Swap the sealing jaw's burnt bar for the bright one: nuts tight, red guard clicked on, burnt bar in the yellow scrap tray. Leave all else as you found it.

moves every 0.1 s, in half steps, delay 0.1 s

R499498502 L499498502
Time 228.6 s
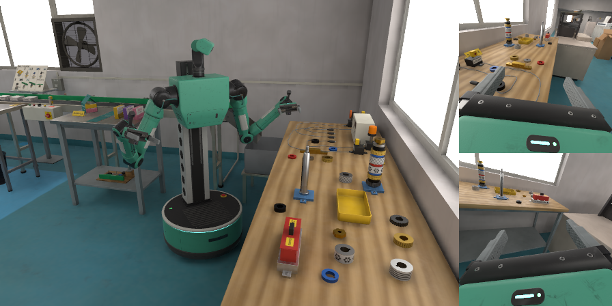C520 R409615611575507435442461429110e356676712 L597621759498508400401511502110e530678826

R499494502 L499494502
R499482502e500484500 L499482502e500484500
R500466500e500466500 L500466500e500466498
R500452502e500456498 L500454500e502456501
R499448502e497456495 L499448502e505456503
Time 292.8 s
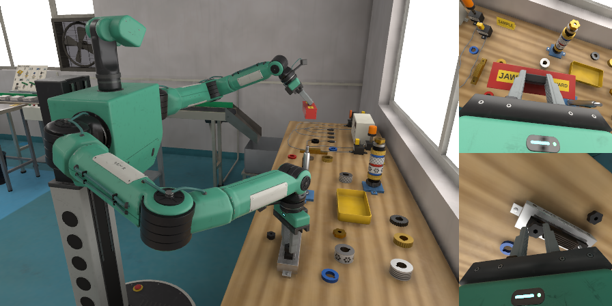C520 R543645450500600500462500593027e470582391 L592575614568573492488500401035e479567661

R498498499500570500500
R498498499500588500500
R498498499500596500500
R498498499500598500500
R498498499502600500500
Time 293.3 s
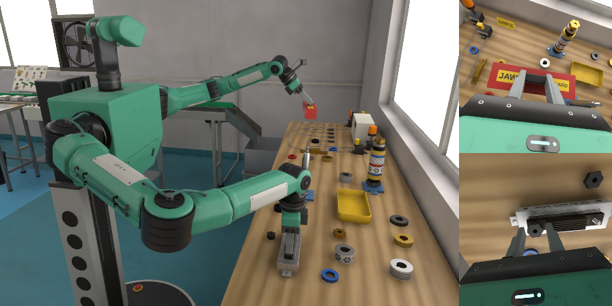C520 R543645450500600500537500593037e470584391 L592575614568573492488500401035e479567661

R498500499502600500500
R498500499500598500500
R498498499500598500500
R498498499500598500500
R498498499500598500500
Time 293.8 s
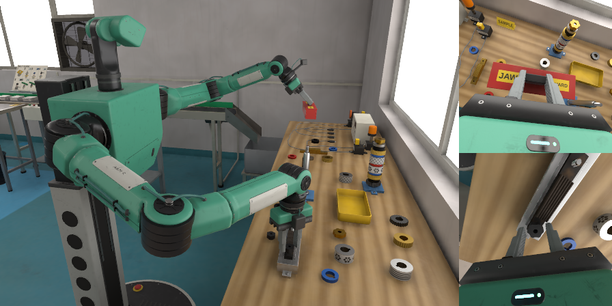C520 R543645450500600500597500524037e470587392 L592575614568573492488500401035e479567661

R498498500502598500500
R498500500502600500500
R498500499500600500500
R498498499500598500500
R498498499500598500500
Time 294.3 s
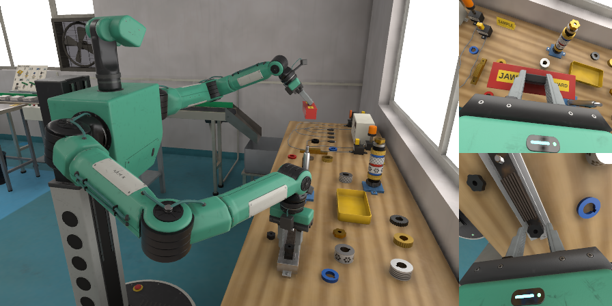C520 R543645450500600500576500435037e469590392 L592575614568573492488500401035e479567661

R498498499500592500462
R498498499500556498500
R498498499500510498500
R498498499500458500500
R498496499500416500500
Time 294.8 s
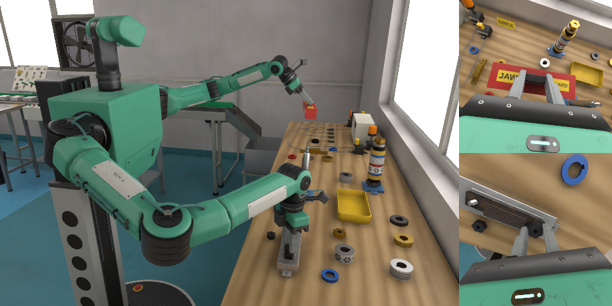C520 R543645450500600500539500408027e469591393 L592575614568573492488500401035e479567661

R498496499500398500500
R498496499500396500500
R498494499500396498500
R498494499500394498500
R498494499500394498500
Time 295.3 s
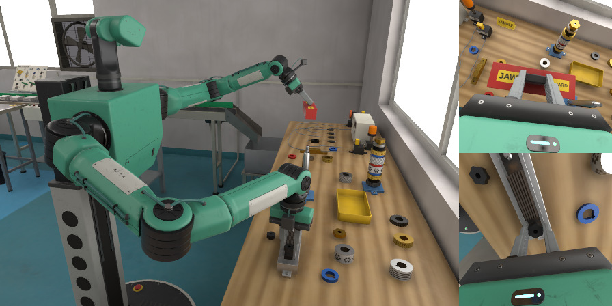C520 R543645450500600500598501480027e470588392 L592575614568573492488500401035e479567661

R498492499500396498500
R498492499500396498500
R500492498500394498500
R500490498500394498500
R500490498500396498500
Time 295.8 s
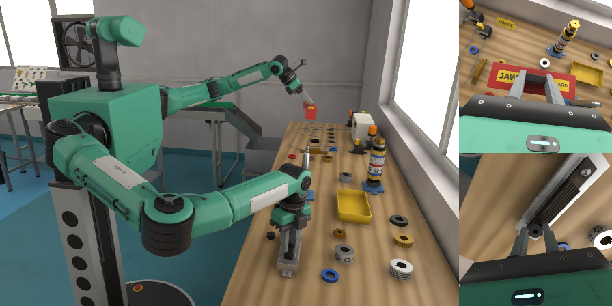C520 R543645450499600500576501565027e470585392 L592575614568573492488500401035e479567661

R500490498500396498500
R498494499500394498500
R498498499500394498500
R498498499500404500500
R498498499500440500500
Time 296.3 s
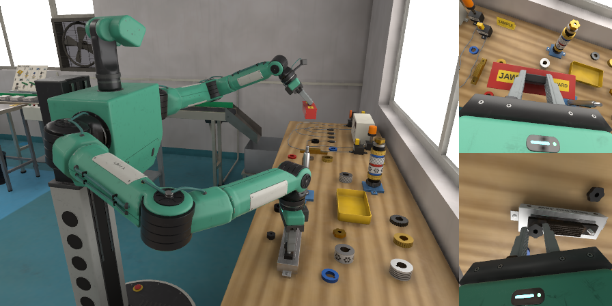C520 R543643450500600500477500597027e470581391 L592575614568573492488500401035e479567661

hold
hold
hold
R496484499500506500500
R490470502500518500500
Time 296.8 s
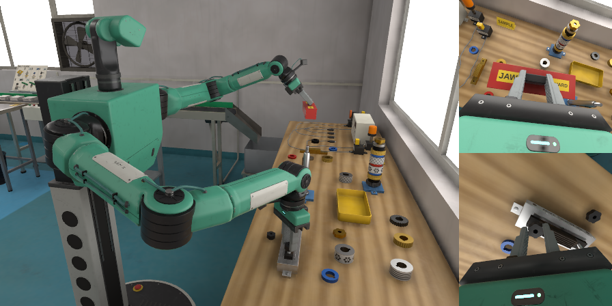C520 R543643450500600500461500592027e470581391 L592575614568573492488500401035e479567661

R475478506500546500500
R461494508500572500500
R453504510502586500500
R452504512502592500500
R452504512500596502500
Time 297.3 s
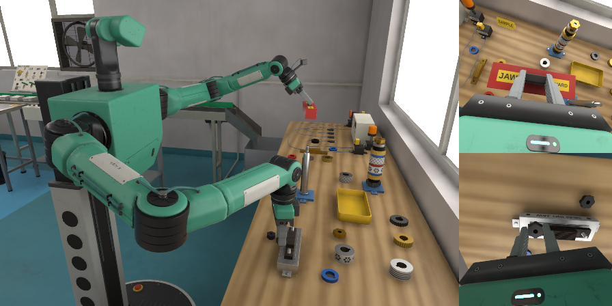C520 R534640453500600500519500598027e467582387 L592575614568573492488500401035e479567661

R455508511500594502500
R470520505502588500500
R484534502502582500500
R494542500500578500500
R498546500500576500500
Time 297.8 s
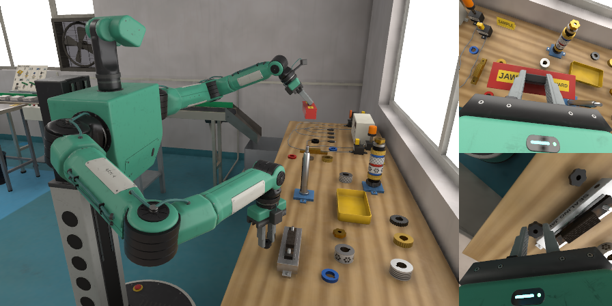C520 R526646455500600500586500551027e464589386 L592575614568573492488500401035e479567661

R498540500500566500500
R498532499500552500500
R497522497501530498500
R498516499501510498500
R498508499500502500500
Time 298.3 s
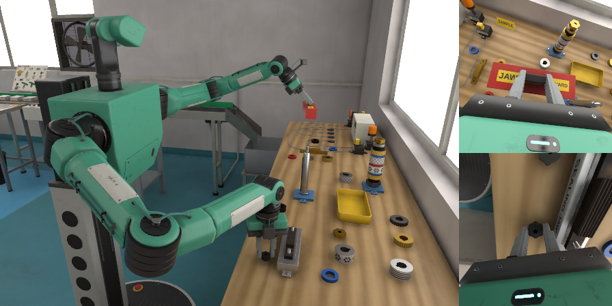C520 R526656455500600500600500506027e462594387 L592575614568573492488500401035e479567661

hold
hold
R498502499500500500512
hold
hold
